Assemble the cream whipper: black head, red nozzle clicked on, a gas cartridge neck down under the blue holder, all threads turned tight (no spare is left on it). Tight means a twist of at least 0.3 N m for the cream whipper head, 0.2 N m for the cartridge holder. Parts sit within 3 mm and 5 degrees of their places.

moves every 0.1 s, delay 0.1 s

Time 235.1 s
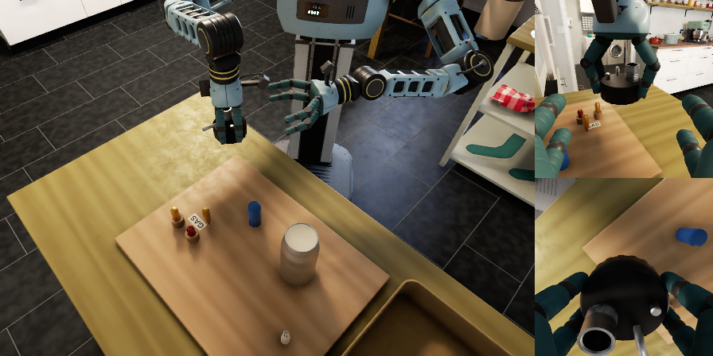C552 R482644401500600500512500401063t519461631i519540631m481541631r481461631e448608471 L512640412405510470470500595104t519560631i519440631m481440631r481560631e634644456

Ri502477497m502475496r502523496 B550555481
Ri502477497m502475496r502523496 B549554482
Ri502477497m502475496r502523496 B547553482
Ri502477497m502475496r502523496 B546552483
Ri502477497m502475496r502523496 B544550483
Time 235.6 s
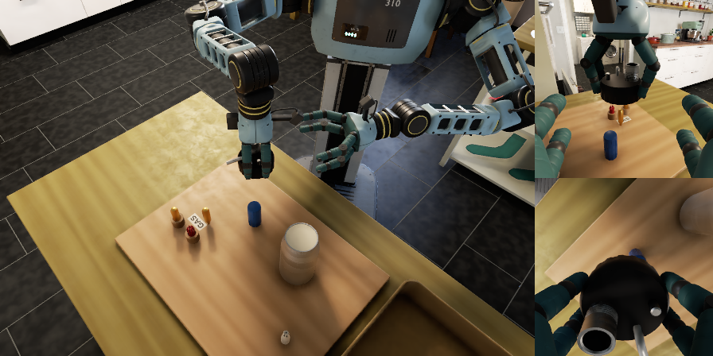C552 R497644376500600500505500400063t519461631i519540631m481541631r481461631e468608448 L528640384403510477477500597104t519560631i519440631m481440631r481560631e653644420

Ri502477497m502475496r502523496 B542547484
Ri502477497m502475496r502523496 B539543485
Ri502477497m502475496r502523496 B537540487
Ri502477497m502475496r502523496 B533537488
Ri502477497m502475496r502523496 B530534488
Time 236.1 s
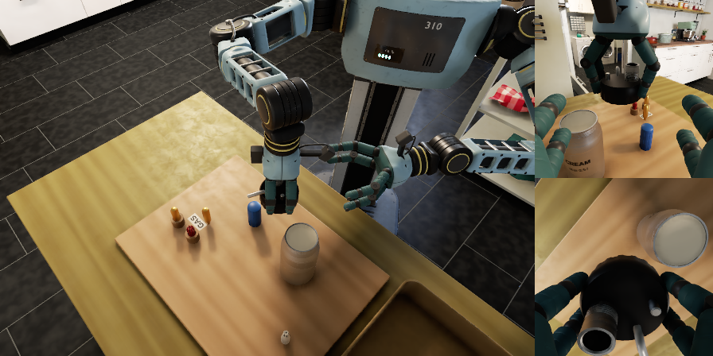C552 R509644355500600500500500400063t519461631i519540631m481541631r481461631e484608428 L540640361402510482482500598104t519560631i519440631m481440631r481560631e667644389

Ri502477497m502475496r502523496 B527530489
Ri502477497m502475496r502523496 B523526491
Ri502477497m502475496r502523496 B519522493
Ri502477497m502475496r502523496 B515518495
Ri502477497m502475496r502523496 B511513496
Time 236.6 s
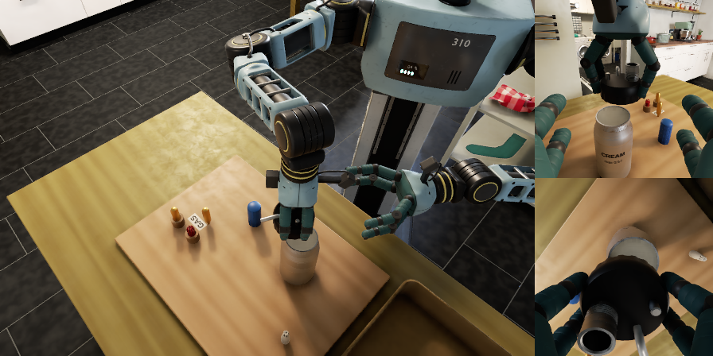C552 R515644342500600500496500400063t519461631i519540631m481541631r481461631e493608415 L547640347402510485485500599104t519560631i519440631m481440631r481560631e675644370

Ri502477497m502475496r502523496 B507508497
Ri502477497m502475496r502523496
Ri502477497m502475496r502523496
Ri502477497m502475496r502523496
Ri503477497m502475496r502523496
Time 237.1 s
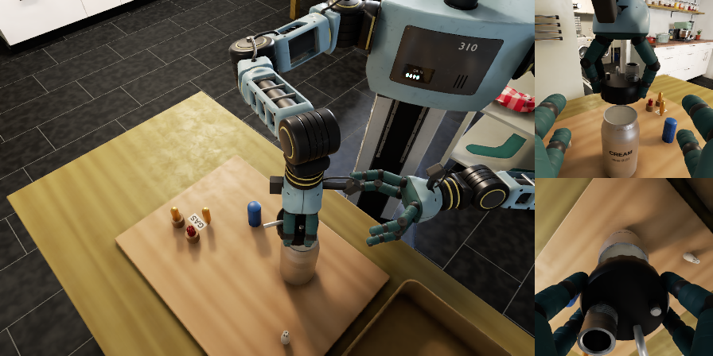C552 R516644339500600500496500400063t519461631i519540631m481541631r481461631e496608411 L548640345401510486486500599104t519560631i519440631m481440631r481560631e677644365

Rt499514499i503477497m503475496r503523496
Ri503477497m503475496r503523496
Ri503477497m503475496r503523496
Rt499515498i503477497m503475496r503523496
Ri503477497m503475496r503523496
Ri503477497m503475496r503523496
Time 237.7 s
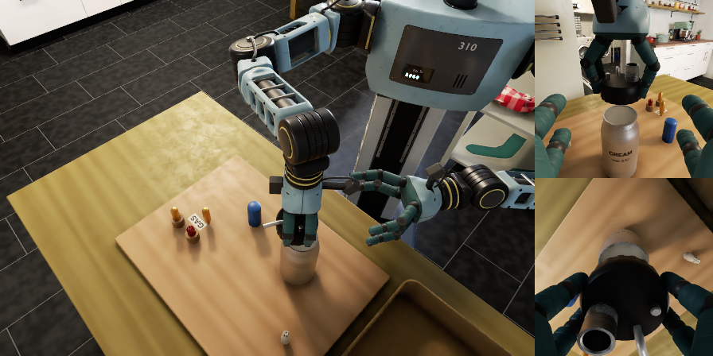C552 R516644339500600500496500400063t519461631i519540631m481541631r481461631e496608411 L548640345401510486486500599104t519560631i519440631m481440631r481560631e677644365

Ri503477497m503475496r503523496
Ri503477497m503475496r503523496
Ri503477497m503475496r503523496
Ri503477497m503475496r503523496
R501500501i503477497m503475496r503523496 L499502501t500497500i500504501m500502500r500496501
R502503501i503477497m503475496r503523496 L496507500t500491502i500513503m500512503r500487503
R505508501500501500500i503477497m503475496r503523496 L492515499t500497501i500505501m500503501r500495501
R507513501500501501500i503477497m503475496r503523496 L487524498t500502500i500498499m500499499r500502499
R508516501500502501500i503477497m503475496r503523496 L483532498t500504499
